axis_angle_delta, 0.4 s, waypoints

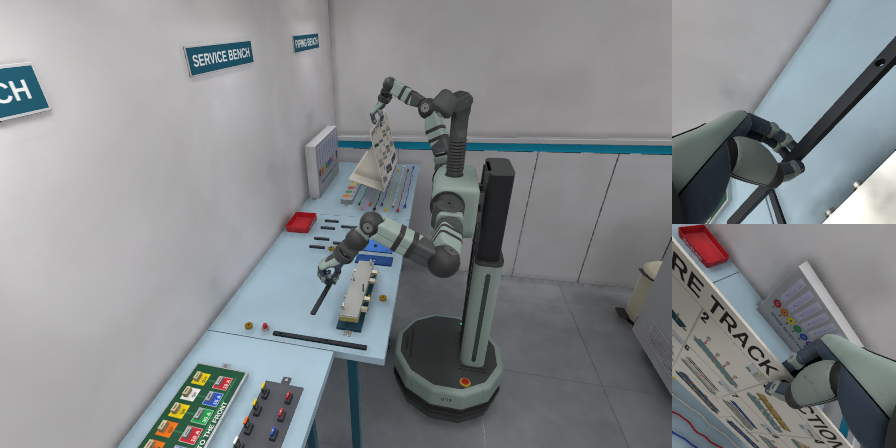R 420 -481 385, -25 0 -97, 97 0 -25, 0, tips 13 31 104, 18 41 105, 3 42 105, -11 41 102. L 428 482 118, 0 2 -100, -100 5 0, 10, tips 13 -28 104, 20 -49 106, 6 -50 106, -8 -35 47. Base. Camera 126 1380 842, 25 -84 -48, -96 -26 -6

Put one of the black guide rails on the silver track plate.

right position: -0.2 0.0 0.1; rotation: 0.90 -0.43 -0.03 0.1; thumb: 0.2 2.5 -1.2; index: -0.3 -1.9 -1.1; middle: 0.0 -0.2 -0.1; ring: 0.1 -0.5 -0.2
left position: -6.9 -4.8 0.1; rotation: -0.37 -0.13 0.92 3.6; gripper: 0.0; thumb: 0.2 -1.2 -0.4; index: -0.1 0.7 -0.2; middle: 0.0 0.6 -0.2; ring: 0.0 0.0 0.0
base: 0.0 0.0 0.0
